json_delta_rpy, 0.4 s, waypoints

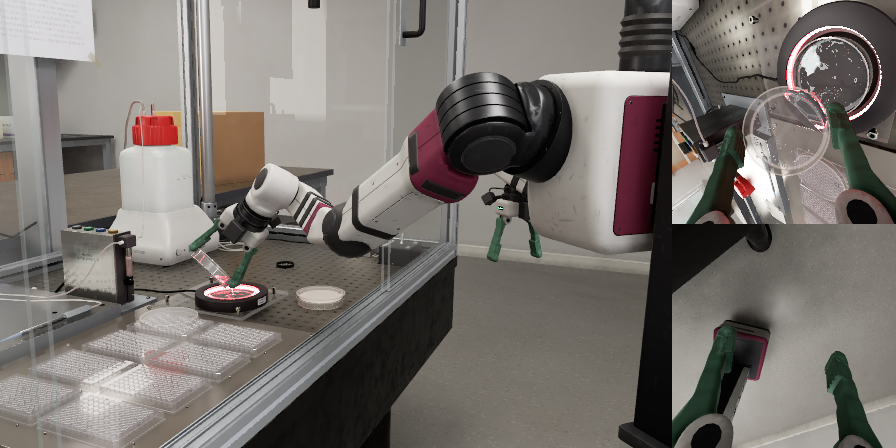R 562 -212 72, 0 0 -100, 0 -100 0, 100. L 640 432 87, 47 44 -77, -46 -62 -64, 91. Camera -552 635 391, 92 -35 -19, -35 -94 1

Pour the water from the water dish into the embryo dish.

{"left": {"position": {"x": 3.1, "y": -10.9, "z": 4.3}, "rotation": {"roll": 14.4, "pitch": 1.5, "yaw": -3.7}, "grip": 0.81}}
